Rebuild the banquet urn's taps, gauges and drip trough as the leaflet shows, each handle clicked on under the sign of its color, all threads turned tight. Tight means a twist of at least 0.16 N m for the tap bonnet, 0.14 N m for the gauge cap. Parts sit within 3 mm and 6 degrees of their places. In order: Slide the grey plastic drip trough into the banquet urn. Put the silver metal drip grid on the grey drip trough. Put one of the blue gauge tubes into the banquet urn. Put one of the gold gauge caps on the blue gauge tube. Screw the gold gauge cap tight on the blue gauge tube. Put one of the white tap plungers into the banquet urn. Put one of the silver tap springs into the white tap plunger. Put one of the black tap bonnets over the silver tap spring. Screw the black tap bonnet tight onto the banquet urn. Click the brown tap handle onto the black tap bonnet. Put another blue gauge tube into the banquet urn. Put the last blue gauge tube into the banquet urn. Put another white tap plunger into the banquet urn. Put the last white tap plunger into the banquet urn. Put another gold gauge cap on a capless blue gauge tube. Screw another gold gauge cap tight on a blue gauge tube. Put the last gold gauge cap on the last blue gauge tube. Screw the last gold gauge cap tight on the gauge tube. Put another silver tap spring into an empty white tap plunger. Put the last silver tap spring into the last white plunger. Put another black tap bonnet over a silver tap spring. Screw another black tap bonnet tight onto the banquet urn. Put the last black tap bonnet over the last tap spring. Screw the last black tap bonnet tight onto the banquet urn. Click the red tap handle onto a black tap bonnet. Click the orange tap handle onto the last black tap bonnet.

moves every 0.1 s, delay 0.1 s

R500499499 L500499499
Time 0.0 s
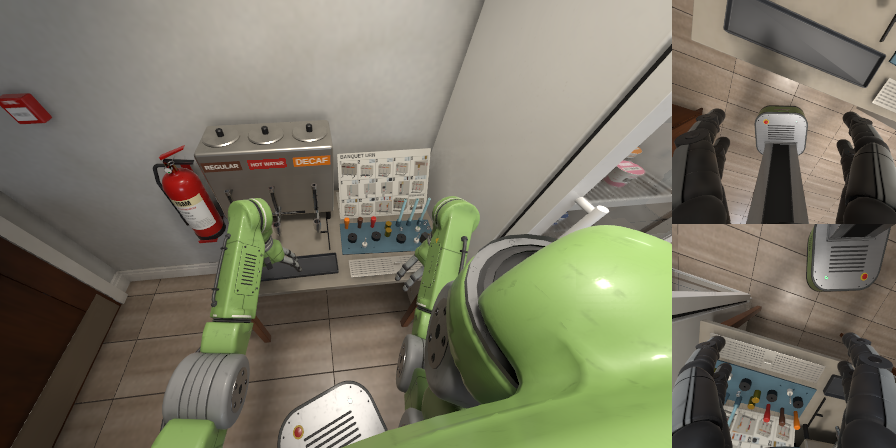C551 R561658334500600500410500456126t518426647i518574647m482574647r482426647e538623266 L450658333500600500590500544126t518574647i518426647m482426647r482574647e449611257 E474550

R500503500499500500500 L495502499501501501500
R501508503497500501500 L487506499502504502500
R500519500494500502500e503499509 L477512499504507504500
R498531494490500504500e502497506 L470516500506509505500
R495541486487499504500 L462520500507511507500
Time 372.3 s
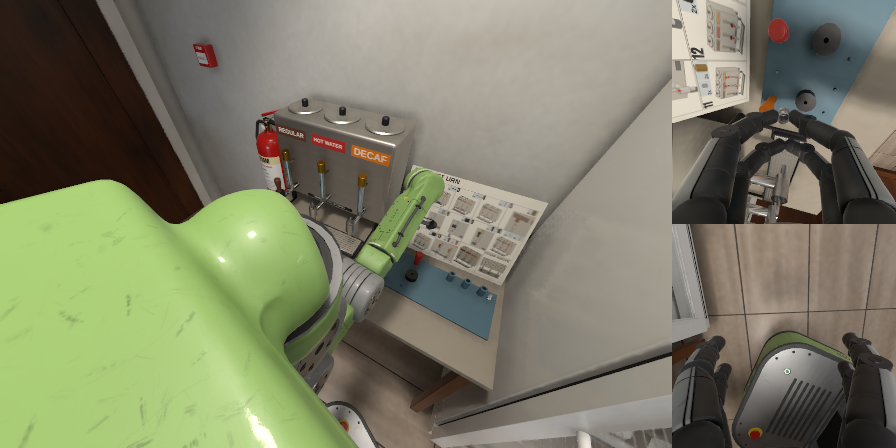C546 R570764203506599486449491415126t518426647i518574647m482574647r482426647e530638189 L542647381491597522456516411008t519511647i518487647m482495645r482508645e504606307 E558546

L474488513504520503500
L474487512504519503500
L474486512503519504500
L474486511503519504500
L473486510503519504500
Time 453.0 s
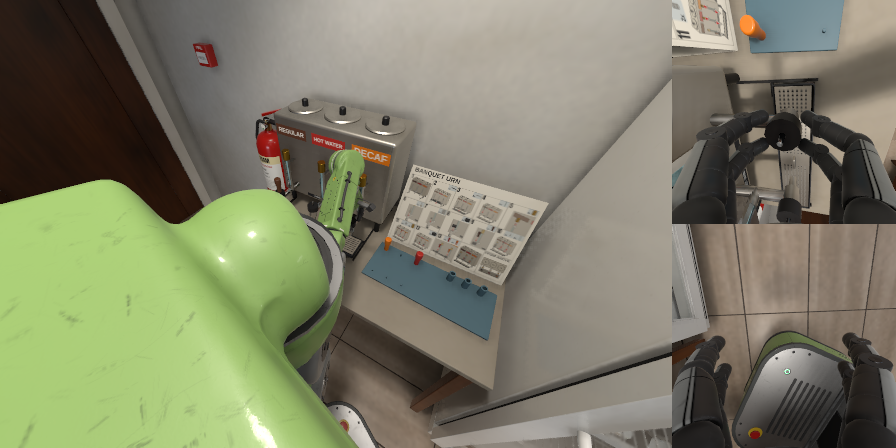C546 R570764203506599486449491415126t518426647i518574647m482574647r482426647e530638189 L509646395508598515451517415033t519525647i518476647m482475646r482525646e489598311 E558546

L500499499497468495500t500495500i500505500m500504500r500496500
L500499499499482497500t500496500m500504500r500496500
L500499499502512502500t500497499i500504499m500504499r500496499
L499499499504541506500t500493497i500511496m500512496r500489496
L499499499505556508500t500488495i500518493m500518493r500482493
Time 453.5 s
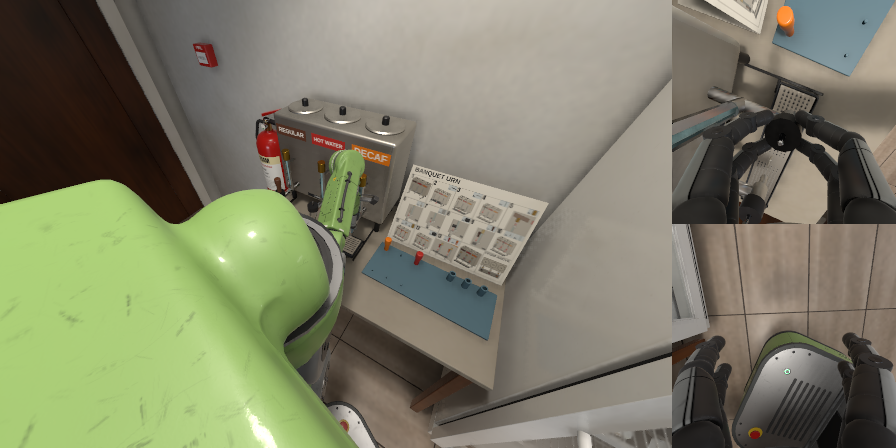C546 R570764203506599486449491415126t518426647i518574647m482574647r482426647e530638189 L509646395508598516471517406022t519519646i518481647m482479647r482521646e489598311 E558546

L499499499506558509500
L499498499506558509500i500517493m500517493r500482493
L499498498505555509500
L500498499504536506500
hold
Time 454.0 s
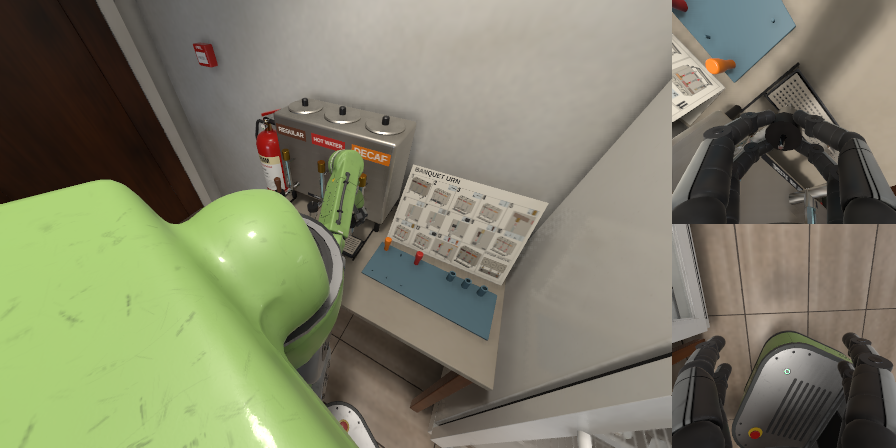C546 R570764203506599486449491415126t518426647i518574647m482574647r482426647e530638188 L509646395509598515404512475018t519517645i518483645m482482646r482519646e489603312 E558546

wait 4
L499498499
hold
hold
L499498499503524504500
L499498499505547507500
